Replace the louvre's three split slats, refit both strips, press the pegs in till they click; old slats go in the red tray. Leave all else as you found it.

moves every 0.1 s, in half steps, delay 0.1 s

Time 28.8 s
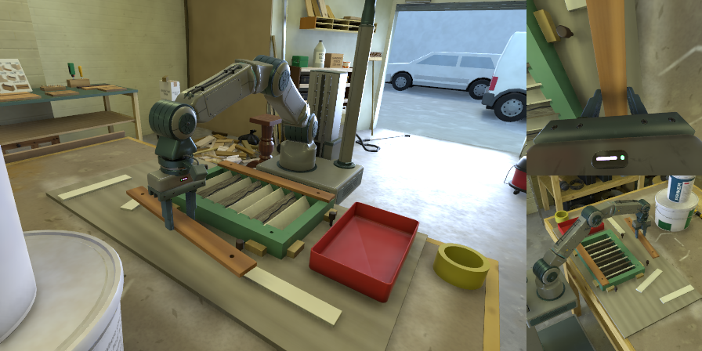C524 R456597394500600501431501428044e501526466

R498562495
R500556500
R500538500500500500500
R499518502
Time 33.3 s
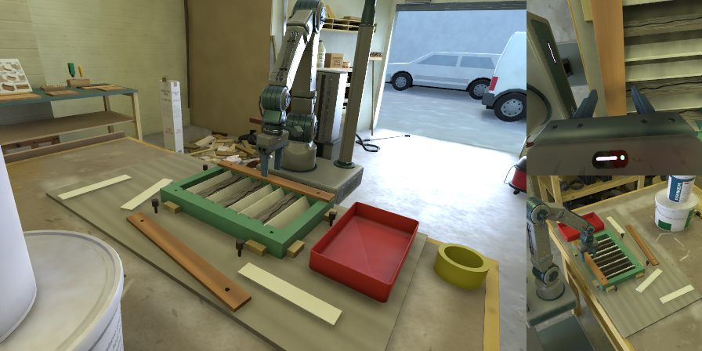C524 R509596476500600500441500419062e535478535

R500524500
R500528500
R500526500
hold
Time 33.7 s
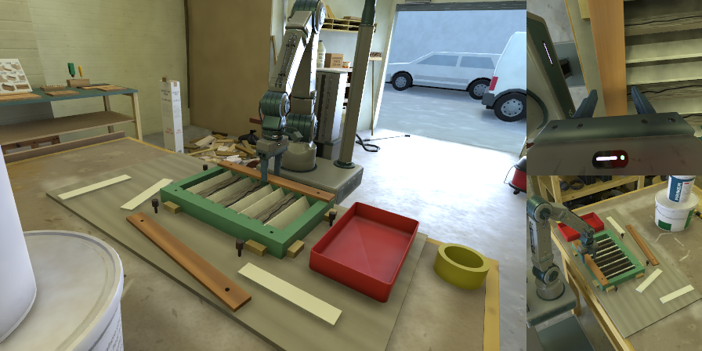C524 R509602476500600500441501419062e533479530

R500504500
hold
R500500500500498500468
hold
hold
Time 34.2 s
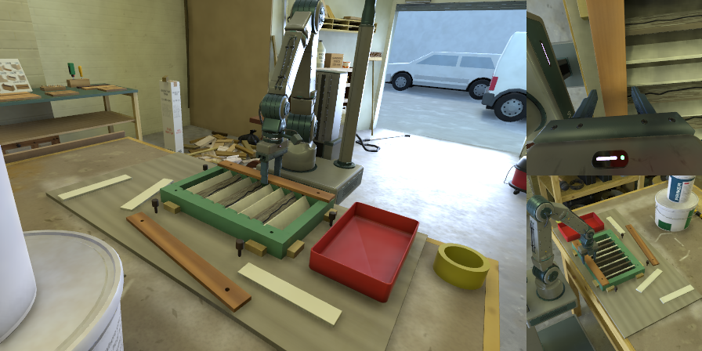C524 R509602476500600500442500419044e533479530

hold
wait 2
R500484500
R495468502500502500500
R471466508500510500500
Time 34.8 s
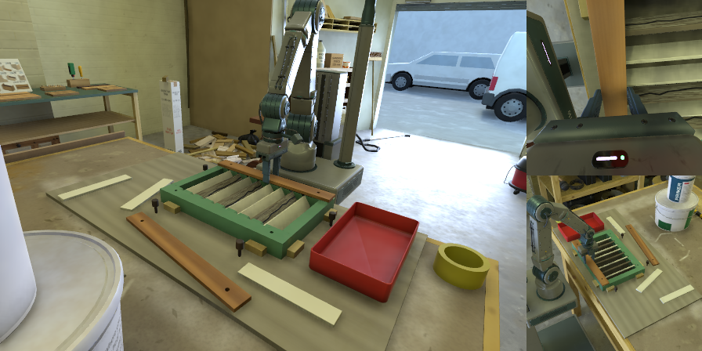C524 R509600476500600500442501419044e534479533

R444474514500520500500
R419488520500530500500
R403496523502536501500
R398500525502536501500
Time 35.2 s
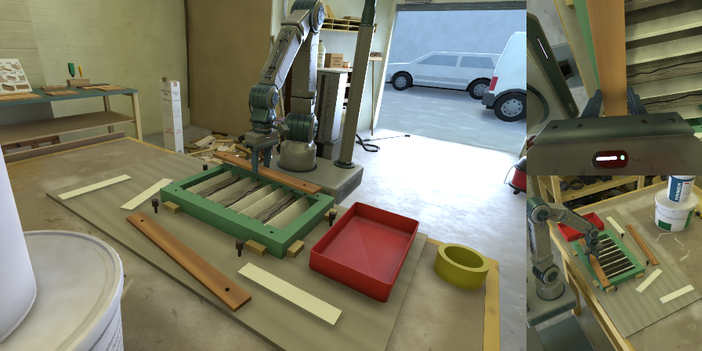C524 R496596480501600500428501430044e532479532

R395500526499536502500
R395500526499538502500
R397498527501538503500
R397498527502536501500
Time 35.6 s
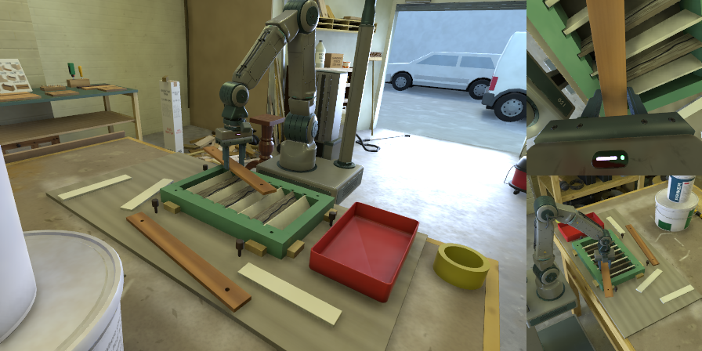C524 R474596485501600500412501453044e524481525

R397500527500536500500e456518454
R395500526500538500500
R396498524501538503500
R397498527501536503500
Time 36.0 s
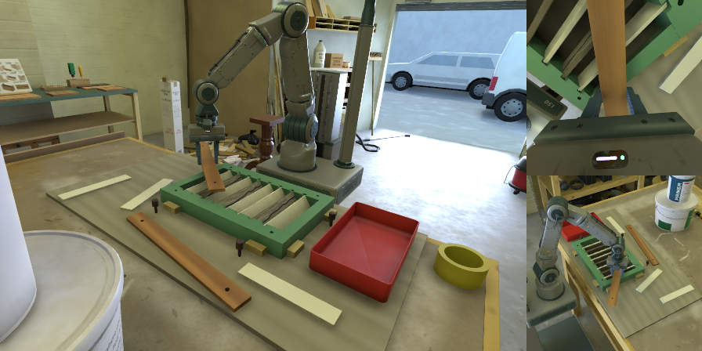C524 R451596490501600500402501480044e514485515

R397500527500536500500
R398500525500538500500
R398500525500538500500
R400498526499536502500
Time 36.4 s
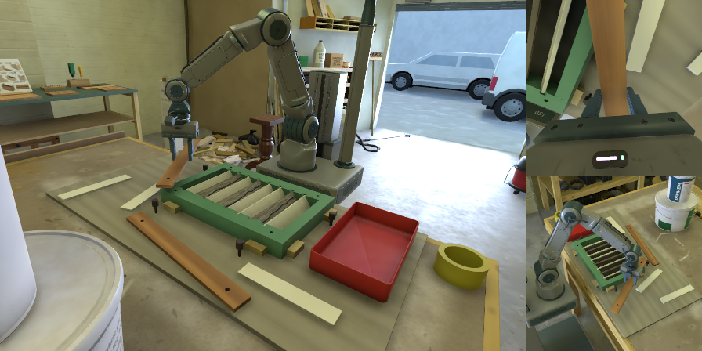C524 R429596496501600500400501508044e499493508

R401500524501534503500
R416508521502530501500e440546477
R437520515500524500500
R464544509499514502500
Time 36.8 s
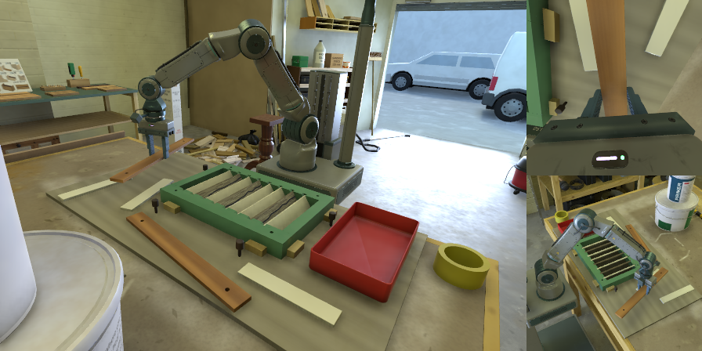C524 R409597500502600500405501532044e486502504

R487564503
R500562500
R500544500
R502522501
